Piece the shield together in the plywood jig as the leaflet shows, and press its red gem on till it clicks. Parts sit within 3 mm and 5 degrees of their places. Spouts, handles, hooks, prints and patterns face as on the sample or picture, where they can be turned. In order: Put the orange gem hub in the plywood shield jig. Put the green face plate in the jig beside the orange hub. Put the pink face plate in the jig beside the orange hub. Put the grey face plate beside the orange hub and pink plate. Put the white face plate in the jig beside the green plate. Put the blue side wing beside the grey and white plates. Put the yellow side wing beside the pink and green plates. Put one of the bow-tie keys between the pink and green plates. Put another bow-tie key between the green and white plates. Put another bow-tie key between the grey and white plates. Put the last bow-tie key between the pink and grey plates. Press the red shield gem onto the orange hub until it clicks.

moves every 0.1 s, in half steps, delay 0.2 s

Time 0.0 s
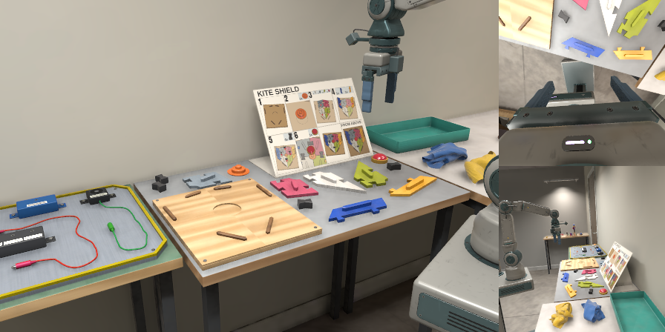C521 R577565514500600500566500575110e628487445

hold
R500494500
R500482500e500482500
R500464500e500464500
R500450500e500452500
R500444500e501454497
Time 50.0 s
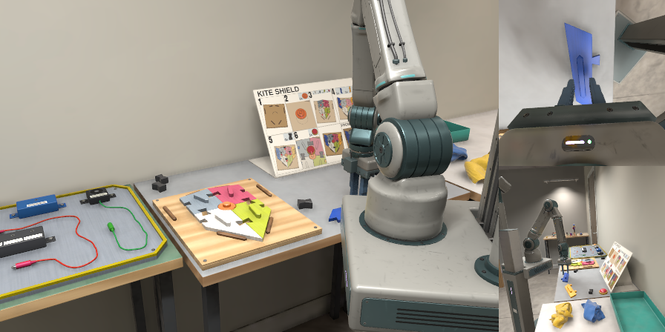C521 R572631524499600500542500409028e564489499

R500510500
R500522500499500498500
R500530500
R498528501
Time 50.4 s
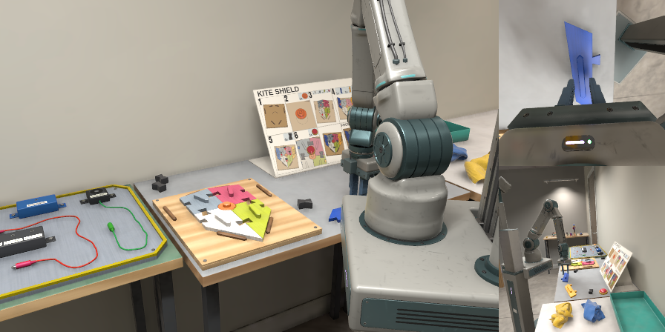C521 R571632524500600500542500409028e564489500

R500520500
R502512499
hold
R500502500
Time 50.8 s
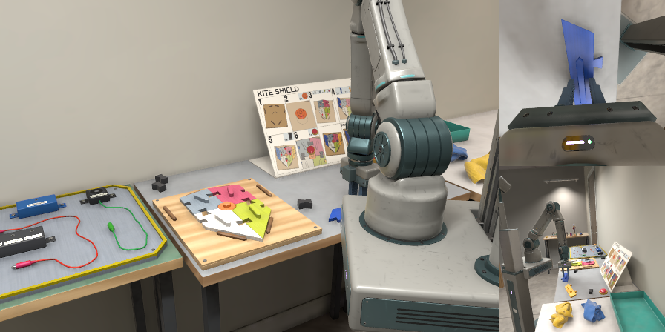C521 R572637524500600500542500409028e565493505

hold
R500502500500500500472
hold
hold
hold
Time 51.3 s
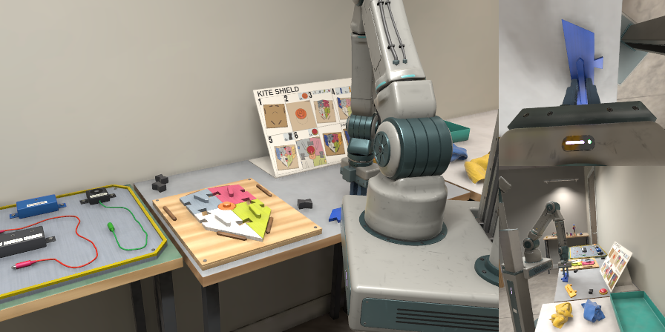C521 R572637524500600500542500409012e566493505

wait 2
R500486500
R497468499
R489446498500496500500
R473438497500490500500
R445446497500478500500
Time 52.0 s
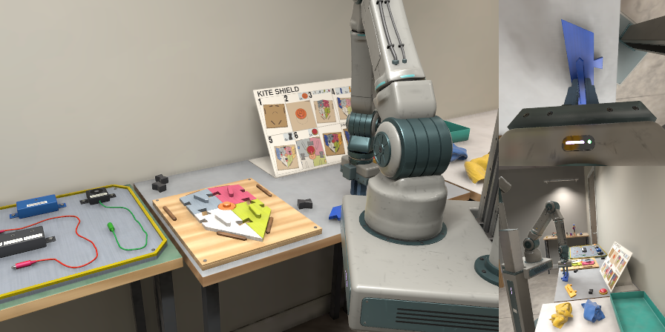C521 R571635524500600500542500409012e564491503

R414466493500468500500
R383484490500454500500
R364494488500446500500
R353500488500442500500e435506475
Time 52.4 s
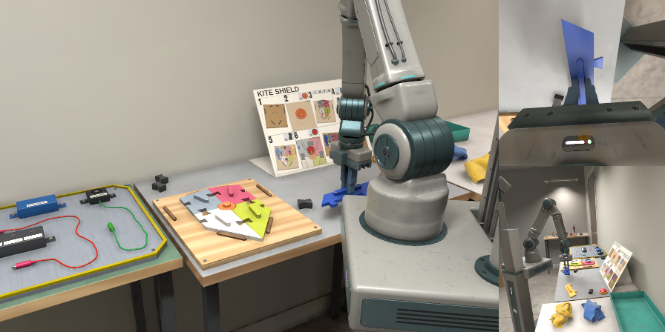C521 R562625523500600500554500416012e556485491

R350500487500440500500
R350500487500440500500
R350500487501440502500
R351500484501442502500
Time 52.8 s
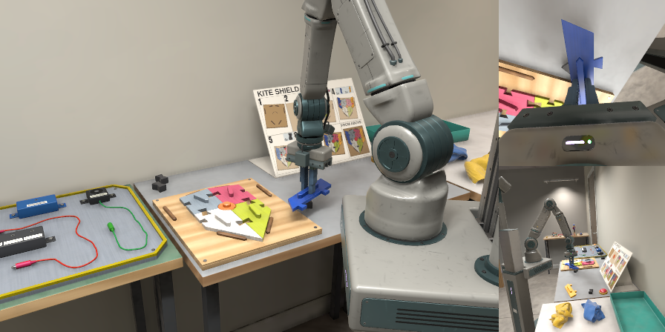C521 R534624520501600500582499443012e542486485

R352500486501442502500
R352500486500442500500
R352500486498440501500
R352500486498440501500
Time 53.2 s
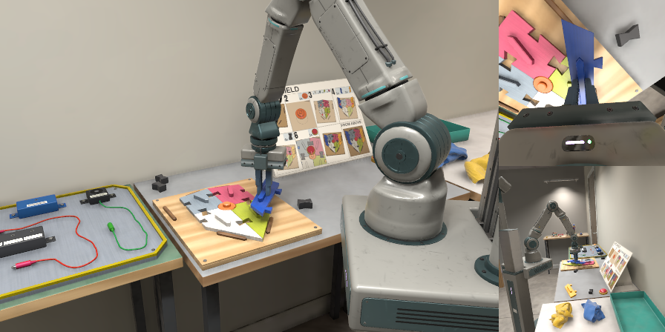C521 R504624518500600501598500480012e529490480

R355500487501442502500
R361500487501446502500
R376502488501452502500
R405512492501462502500
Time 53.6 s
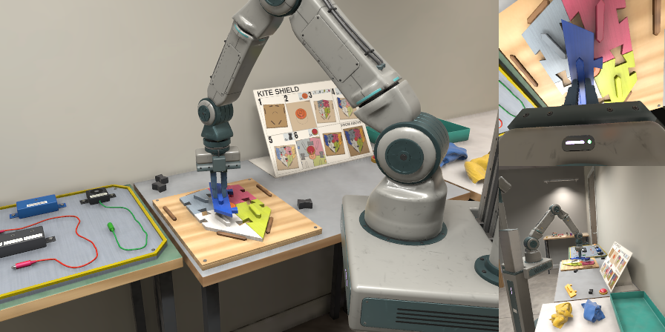C521 R475624515500600500598500521012e517498479

R436522494500474500500
R464526496500486500500
R487522499
R498512501501498502500
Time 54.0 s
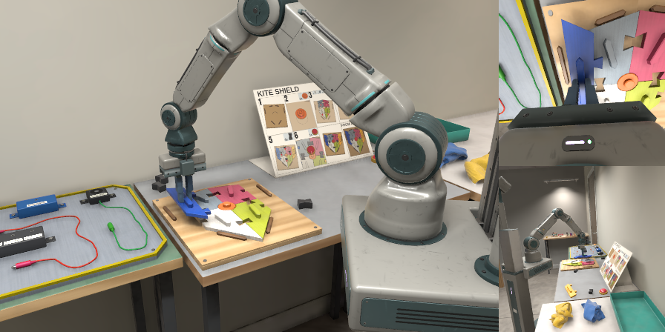C521 R455626513500600500588500547012e508507480

hold
hold
hold
R501504502
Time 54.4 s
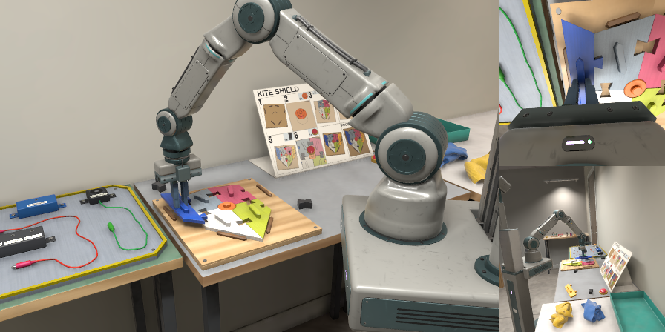C521 R453629513499600500587500550012e506509481

R501508502
R501514502
R500514500
R502514499
R500510500
